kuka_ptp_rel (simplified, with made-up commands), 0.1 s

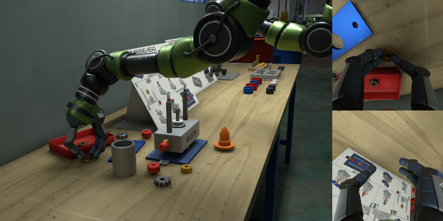R joints -9 18 96 -25 -82 -143, 615 -183 173, 0 0 -100, -86 52 0, 51, tips 0 -35 146, 12 33 147, -12 33 147. L joints 9 27 55 -39 -73 -100, 628 378 20, 0 -1 -100, 15 99 -1, 17, tips 0 16 142, 12 -18 146, -12 -17 145. Torso joints 719. Base. Camera -89 862 365, 64 -72 -26, -75 -66 -3

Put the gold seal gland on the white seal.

R: PTP_REL {A1 0.04, A2 -0.05, A3 0.08, A4 0.02, A5 0.01, A6 -0.03}
R: GRIP(51.4)
L: PTP_REL {A1 -0.71, A2 -1.90, A3 5.61, A4 0.94, A5 -2.28, A6 -2.85}
L: GRIP(1.6)
L: SET_index({index_x 0.0, index_y 0.9, index_z 0.0})
